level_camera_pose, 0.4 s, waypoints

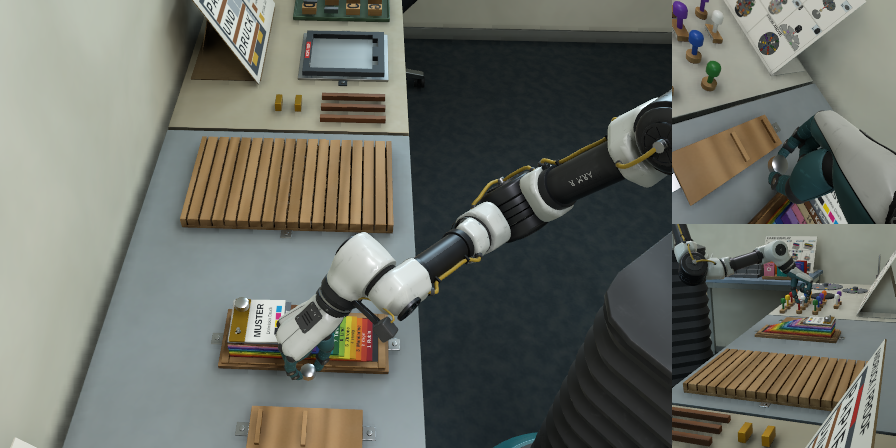R -46 944 547, 0 100 0, -89 1 -46, 10, tips 16 29 124, 16 63 126, 7 45 63, -10 42 56, -22 41 51. Base. Camera 1853, 0 74 68, 100 0 0
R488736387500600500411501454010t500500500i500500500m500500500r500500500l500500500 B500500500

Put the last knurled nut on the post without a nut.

R464732405500600500411500454000t501512497i502489497r499501499l501499501
